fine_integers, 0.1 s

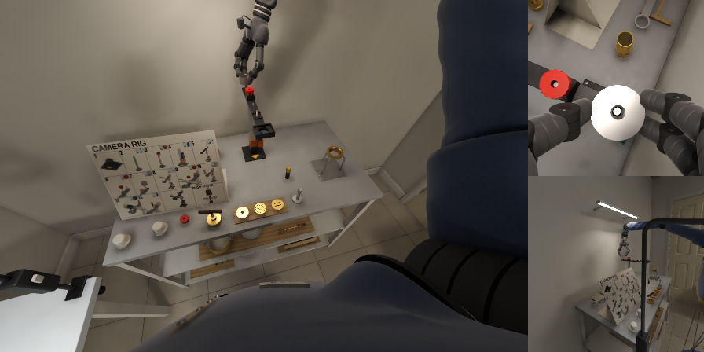R 878 -116 360, -16 38 -91, 93 38 0, 42, tips 0 -33 176, 15 32 178, -15 32 178. Base. Camera 132 -22 659, 60 -13 -79, -22 -98 0
87814,-11572,35964,-15419,-22980,-3319,4234,0,-3267,17609,1517,3202,17776,-1517,3233,17813,0,0,0

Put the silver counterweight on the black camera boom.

87753,-11534,35127,-15418,-22981,-3323,2747,0,-597,16629,1517,1021,17154,-1517,1058,17194,-5,-3,0
